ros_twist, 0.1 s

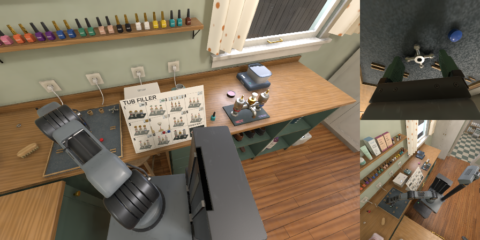R 496 -416 34, 0 0 -100, -64 -77 0, 79. Base. Head -95 52. Camera -67 91 739, -5 -61 -79, -100 9 0

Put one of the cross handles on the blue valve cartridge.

twist: {linear: {x: 0.004, y: 0.002, z: -0.038}, angular: {x: 0.00, y: 0.00, z: 0.00}}
gripper: {position: 0.079}
cmd_vel: {linear: {x: 0.000, y: 0.000}, angular: {z: 0.00}}
head: {pan: 0.00, tilt: 0.00}
